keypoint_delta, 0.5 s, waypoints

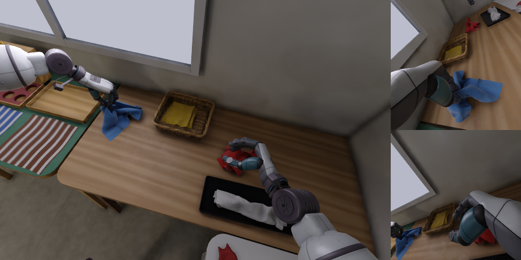R 164 577 320, -75 52 42, 49 0 87, 37, tips 21 29 153, 30 87 154, 6 87 154. L -361 688 613, -2 100 -1, -98 -2 -18, 0, tips 21 -47 154, 29 -64 155, 6 -62 154. Base. Camera 777, 6 81 58, 100 -7 0

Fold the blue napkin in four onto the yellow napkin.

R500500500498500496502500504t500501500i500500500m500500500 L499501499499499501508499503t502482494i500513495m501503498 B499500500
